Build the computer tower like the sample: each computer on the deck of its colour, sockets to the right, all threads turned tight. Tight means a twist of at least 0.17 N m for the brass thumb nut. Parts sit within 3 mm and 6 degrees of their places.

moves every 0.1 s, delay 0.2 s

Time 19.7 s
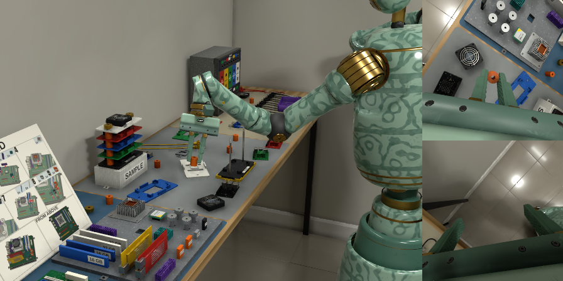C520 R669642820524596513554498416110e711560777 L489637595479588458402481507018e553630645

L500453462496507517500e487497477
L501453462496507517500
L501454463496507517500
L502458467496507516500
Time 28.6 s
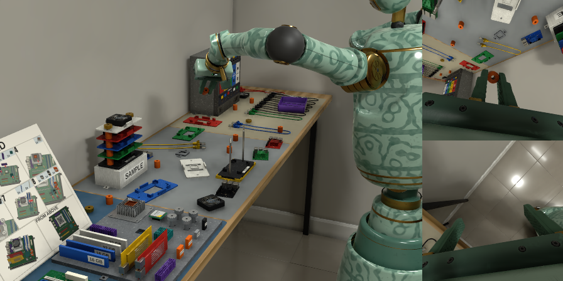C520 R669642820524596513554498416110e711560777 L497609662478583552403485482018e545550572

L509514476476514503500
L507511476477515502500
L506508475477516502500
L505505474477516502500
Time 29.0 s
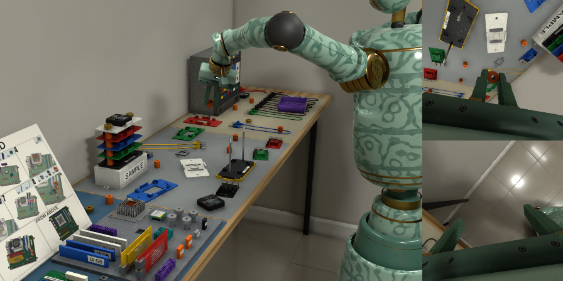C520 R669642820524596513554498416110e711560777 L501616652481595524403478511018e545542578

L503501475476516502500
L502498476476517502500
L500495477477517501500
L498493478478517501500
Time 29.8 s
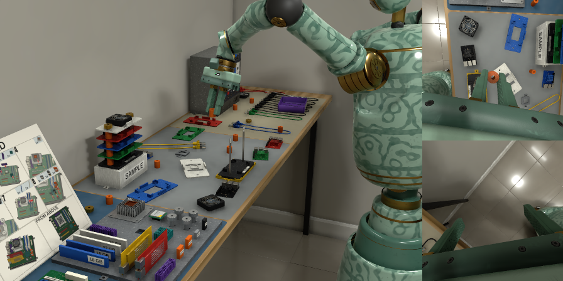C520 R669642820524596513554498416110e711560777 L501615634475593472422498563018e546532591

hold
hold
hold
L500498496
L498495491500499500500
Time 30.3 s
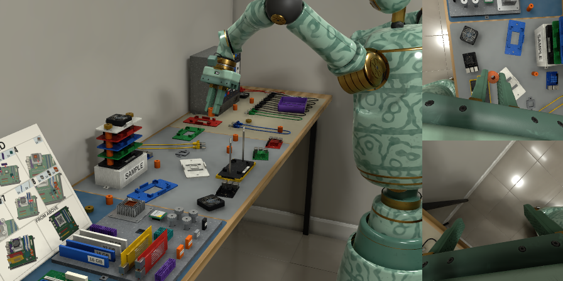C520 R669642820524596513554498416110e711560777 L501614633475592470424500565018e546531592

L497492485500497500500
L497490479500496500500
L497488473500496500500
L497487468500495500500
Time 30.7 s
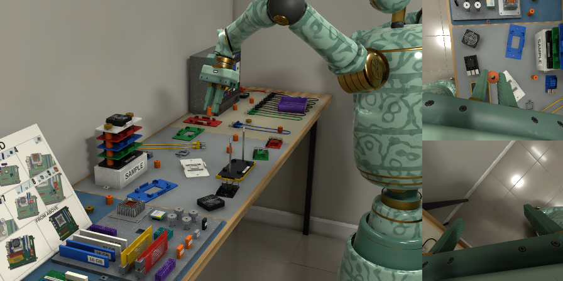C520 R669642820524596513554498416110e711560777 L500611627476592469422500562018e548532587

L498486464499494500500
L500487461499494500500e515505473
L502489459499494500500e516509470
L504493458499493500500e517511470
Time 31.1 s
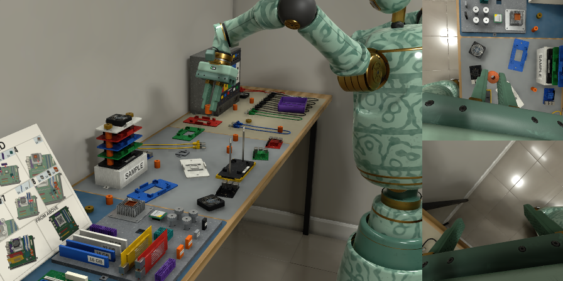C520 R669642820524596513554498416110e711560777 L498606612478592468417500556018e554533576

L507496458499493500500e517512471
L509500461499495500500e517515471
L510505465499496500500e516520472
L510509470499497500500e513524475
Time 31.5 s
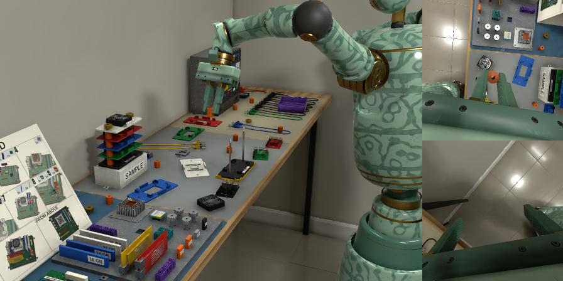C520 R669641820524596513554498416110e711560777 L501604595481592466413500549018e561539562

L510512476e511526477
L510514482500500500500e509528480
L508515488500502500500e505530484
L506515494499503499500e502530487
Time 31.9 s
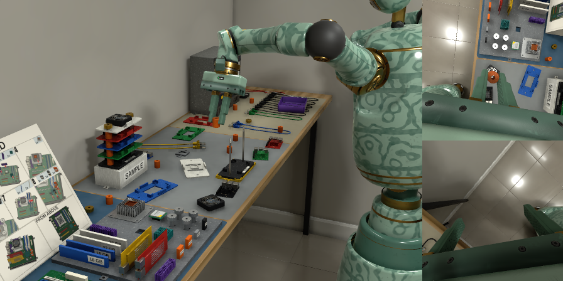C520 R669642820524596513554498416110e711560777 L505609584481592466411499546018e566550552

L504514500499505499500e499528491
L503513504500506500500e498526494
L501511506500506500500e496525496
L500509508500506500500e494522499
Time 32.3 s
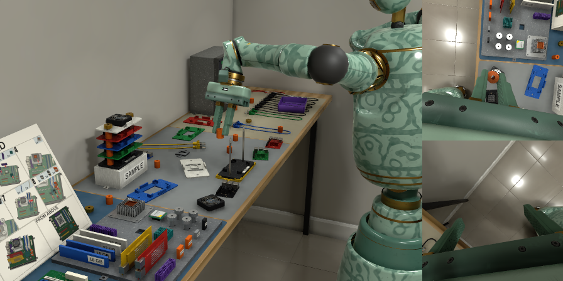C520 R669642820524596513554498416110e712560777 L507615583480592467415500552018e567562548

L499507510500506500500e494519500
L499505510500506500500e494517501
L498503510500506500500e494513502
L498501508500505500500e494509503
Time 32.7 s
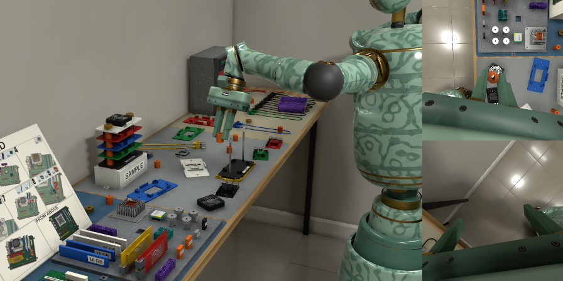C520 R669642820524596513554498416110e712560777 L507619587477592469420500560018e564571548

L498500507500504500500e495508502
L499500505500503500500e496507502
L499500503500502500500
L500500502
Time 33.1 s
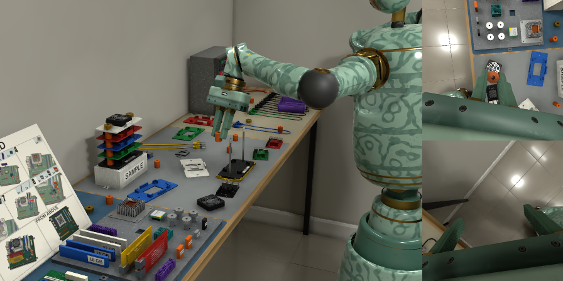C520 R669641820524596514554498416110e711560777 L506619590475592470424500565018e562574549

hold
hold
hold
hold
R502499500
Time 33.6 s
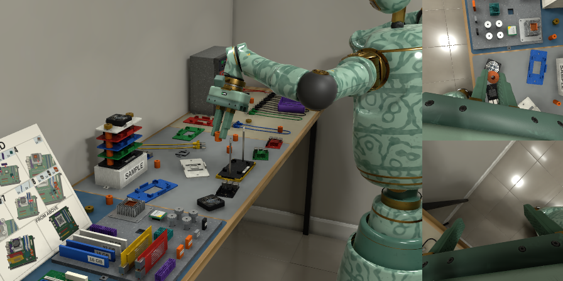C520 R669642820524596513554498416110e711560777 L506619591475592470424500565018e562575549

R506497501501501500500
R509496501501503500500
R512495501501504500500e509500496
R516494501500505499500e510499495
R518494501500505499500e512500494
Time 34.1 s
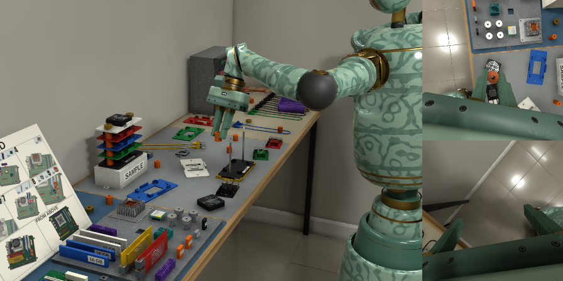C520 R671640821525596514552499415110e715561776 L506619591475592470424500565018e562575549

R520495500500506499500e513502494
R521495498500507499500e515503493
R520497496500507500500e515505493
R519499495499507500500e515509493
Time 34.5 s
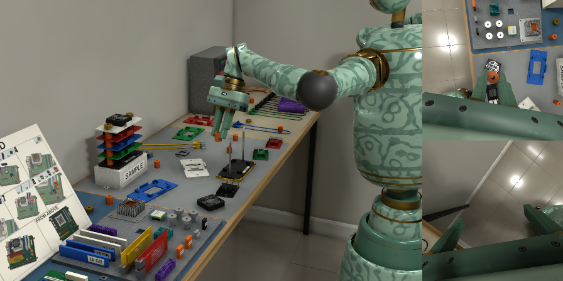C520 R679638821527596512545499411110e721562773 L506619591475592470424500565018e562574549

R517501494498506500500e515512493
R514503492498506500500e513513494
R510504490498505500500e511514495
R505506490497504501500e508517497
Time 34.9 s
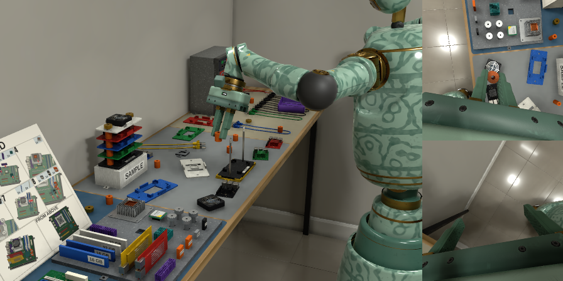C520 R687638818527596507536497407110e727566770 L506619591475592470424500565018e562575549

R500507490497502501500e506519498
R495507491497501501500e503522500
R490506491497500501500e500520502
R487505492498499500500e495518504
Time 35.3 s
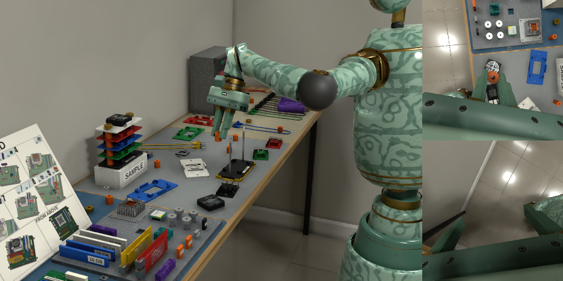C520 R689641814526597502531494405110e730574769 L506619591475592470424500565018e562575549

R483504493498497500500e494519505
R480500496499496500500e491517507
R479498497500495500500e488512508
R478495499502495500500e487507508
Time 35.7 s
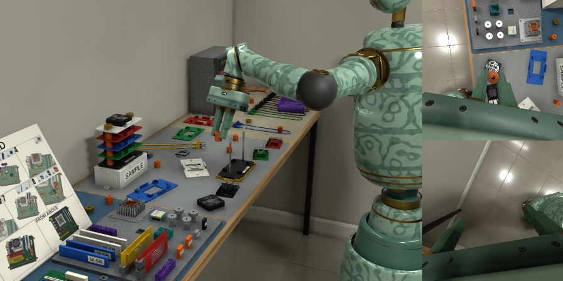C520 R682643811525597500534491406110e727582771 L506619591475592470424500565018e562575549

R479493500502494499500e487505508
R480491501503494499500e486504508
R481490502503495499500e488501507
R483489502503495498500e487500507
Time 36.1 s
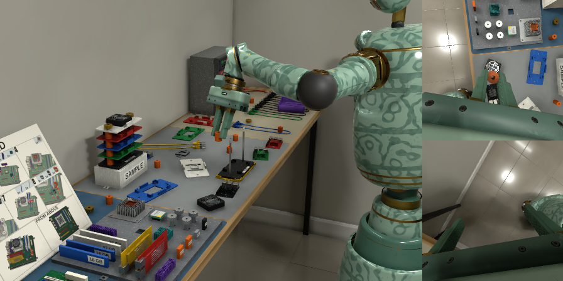C520 R673641811526596504541493409110e721584774 L506619591475592470424500565018e562575549

R485489502503495498500e489498506
R487490502503496499500e490498505
R490491502504497499500e492498504
R492492502503497499500e494498503
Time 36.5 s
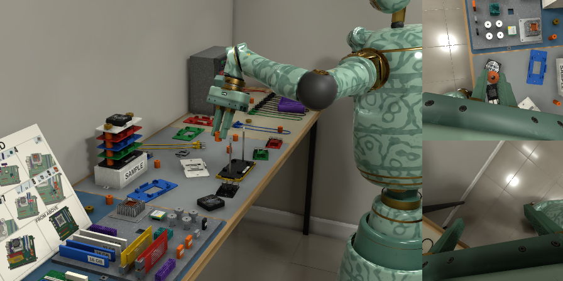C520 R666637812528596510547496412110e716584777 L506619591475592470424500565018e562575549

R495494502502498499500e496497502
R498496501
hold
R500500500
